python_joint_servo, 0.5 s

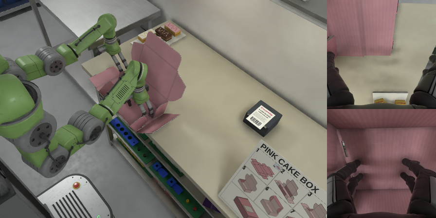R joints -17 0 62 38 43 -124 -30, 534 -62 897, 1 1 -100, 1 100 1, 91, tips 19 -53 147, 18 54 147, -18 54 147, -18 -53 146. L joints 5 18 47 39 45 -128 -50, 606 241 928, 2 0 -100, 1 100 0, 126, tips 18 101 127, 18 -101 130, -18 -103 128, -18 102 129. Torso joints 759. Base. Camera 64 -734 1958, 41 45 -79, 75 -66 2
right.servo_j([-0.288, -0.006, 1.084, 0.671, 0.753, -2.158, -0.518])
right.gripper.move(0.091)
right.move_thumb(0.019, -0.053, 0.147)
right.move_index(0.018, 0.054, 0.147)
right.move_middle(-0.018, 0.054, 0.147)
right.move_ring(-0.018, -0.053, 0.146)
left.servo_j([0.081, 0.309, 0.812, 0.679, 0.792, -2.228, -0.867])
left.gripper.move(0.126)
left.move_thumb(0.018, 0.101, 0.127)
left.move_index(0.018, -0.101, 0.130)
left.move_middle(-0.018, -0.103, 0.128)
left.move_ring(-0.018, 0.102, 0.129)
torso.move(0.759)
base.move(0.000, 0.000, 0.000)

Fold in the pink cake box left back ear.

right.servo_j([-0.287, 0.002, 1.050, 0.667, 0.733, -2.127, -0.535])
right.gripper.move(0.088)
right.move_index(0.018, 0.051, 0.148)
right.move_ring(-0.018, -0.049, 0.148)
left.servo_j([-0.027, 0.118, 0.966, 0.735, 0.839, -2.302, -0.722])
left.move_thumb(0.018, 0.102, 0.127)
left.move_index(0.018, -0.104, 0.127)
torso.move(0.758)
